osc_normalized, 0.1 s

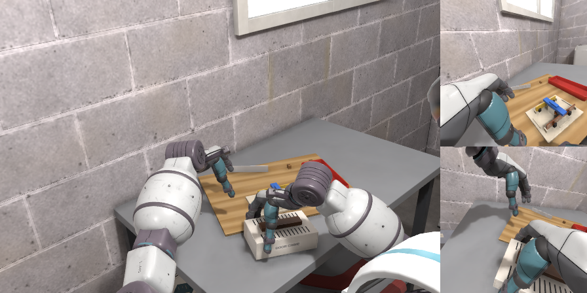R 698 -10 907, 9 33 -94, 96 -28 0, 111, tips 22 -10 153, 30 122 155, 6 121 155. L 877 -28 983, -6 -44 -90, -87 46 -17, 91, tips 21 -4 153, 30 -114 154, 6 -115 154. Camera -62 527 1645, 78 -44 -45, -52 -85 -7

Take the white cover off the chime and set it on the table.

[0.005, -0.016, 0.101, 0.008, -0.001, -0.007, -0.96, -0.001, -0.011, -0.007, 0.000, 0.024, -0.004, 0.000, 0.027, 0.000, -0.008, -0.023, 0.001, 0.030, -0.029, -0.105, -0.22, 0.000, -0.023, 0.000, 0.002, 0.023, -0.001, 0.000, 0.022, 0.000]
